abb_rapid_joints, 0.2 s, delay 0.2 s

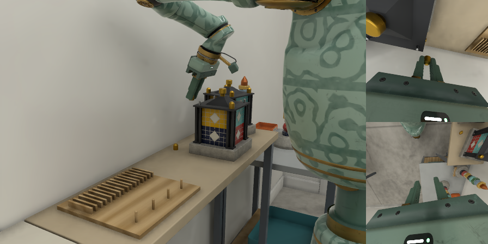R joints 105 74 -83 119 -126 131 -129, 361 -347 372, 1 0 -100, 78 62 1, 34. L joints 97 24 -111 101 -141 93 -97, 497 123 196, 35 19 -92, -46 89 0, 15. Torso joints 452. Base. Camera -383 701 379, 82 -51 -25, -53 -85 0
T_ROB_R: MoveAbsJ [105.4,73.6,-83.4,119.3,-125.5,130.9,-128.8], vmax, fine, tool0;
T_ROB_R: g_MoveTo 34.4;
T_ROB_L: MoveAbsJ [97.0,23.6,-111.2,101.3,-140.8,92.7,-96.8], vmax, fine, tool0;
T_ROB_L: g_MoveTo 15.4;
Set_torso [452.4];
Set_base [0.0,0.0,0.0];

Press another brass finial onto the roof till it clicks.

T_ROB_R: MoveAbsJ [105.4,73.6,-83.3,119.3,-125.5,130.9,-128.8], vmax, fine, tool0;
T_ROB_L: MoveAbsJ [97.2,18.9,-108.7,98.1,-140.1,95.9,-97.6], vmax, fine, tool0;
T_ROB_L: g_MoveTo 0.0;
